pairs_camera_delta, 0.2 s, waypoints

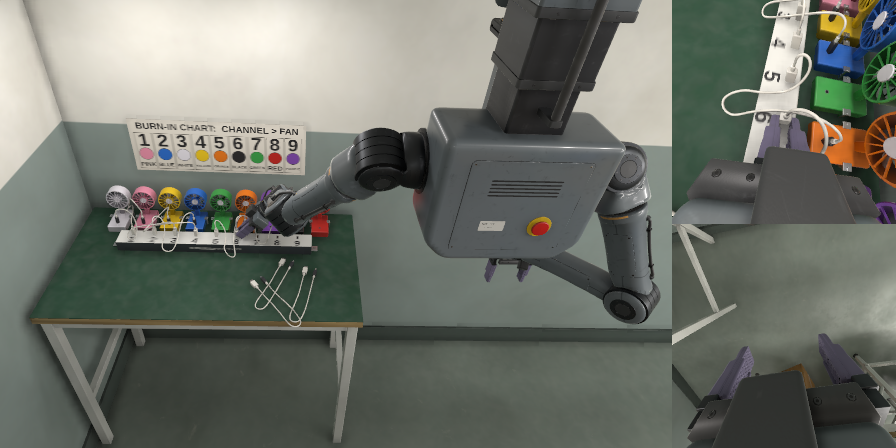R 520 162 1452, -7 77 63, 100 1 9, 94. L -328 28 1633, -72 55 42, -4 -64 77, 15. Base. Camera 1133, 7 -77 -63

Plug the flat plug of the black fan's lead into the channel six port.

R: position x=+1 y=+0 z=+0 | L: position x=+0 y=+7 z=+5 rotation rx=+0.1 ry=+0.9 rz=-0.4 grip=-15 | base forward=+0 left=+0 turn_left=+0.0
